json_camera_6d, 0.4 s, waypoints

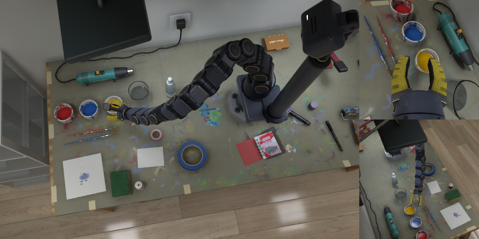R -254 -34 1219, -69 -13 71, 33 -93 14, 39. Camera 1227, 0 -31 -95
{"arm": {"position": [-0.254, -0.034, 1.219], "rotation": [-0.646, -0.331, -0.687, 0.326, -0.934, 0.144], "gripper": 0.039}}

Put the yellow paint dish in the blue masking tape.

{"arm": {"position": [-0.266, -0.033, 1.238], "rotation": [-0.642, -0.337, -0.688, 0.333, -0.931, 0.145], "gripper": 0.023}}
